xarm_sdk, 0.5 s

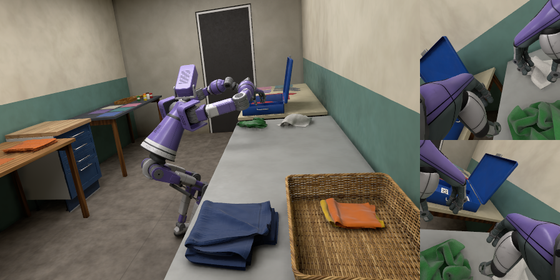R 675 -129 192, 20 10 -98, 96 18 21, 42, tips 15 19 124, 21 75 125, 4 75 126, -12 76 122. L 676 6 193, 21 -10 -97, -95 20 -22, 42, tips 15 -19 124, 21 -75 125, 4 -75 125, -12 -76 121. Base. Camera -724 -1953 608, 44 85 -28, 87 -49 -12
right.set_servo_cartesian([674.7, -128.9, 192.0, 167.8, -3.3, 101.4])
right.set_gripper_position(369)
right.move_thumb(14.7, 18.6, 124.4)
right.move_index(21.2, 75.3, 125.4)
right.move_middle(4.1, 75.2, 125.7)
right.move_ring(-12.3, 75.9, 121.5)
left.set_servo_cartesian([675.6, 6.4, 193.4, -167.0, -3.1, -102.5])
left.set_gripper_position(369)
left.move_thumb(14.7, -18.7, 124.2)
left.move_index(20.8, -75.3, 125.3)
left.move_middle(4.2, -75.5, 125.4)
left.move_ring(-12.3, -75.8, 121.3)
base.move(0.0, 0.0, 0.0)

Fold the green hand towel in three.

right.set_servo_cartesian([677.6, -131.6, 183.5, 168.9, -3.1, 101.9])
right.move_thumb(14.8, 18.7, 124.4)
right.move_index(21.1, 74.9, 125.3)
right.move_middle(4.2, 74.8, 125.7)
right.move_ring(-12.3, 75.5, 121.5)
left.set_servo_cartesian([665.0, 6.9, 184.5, -168.3, -3.3, -97.3])
left.set_gripper_position(371)
left.move_thumb(14.8, -18.5, 124.2)
left.move_index(20.8, -75.0, 125.3)
left.move_middle(4.3, -75.2, 125.4)
left.move_ring(-12.3, -75.5, 121.3)
base.move(0.1, -0.1, 0.0)
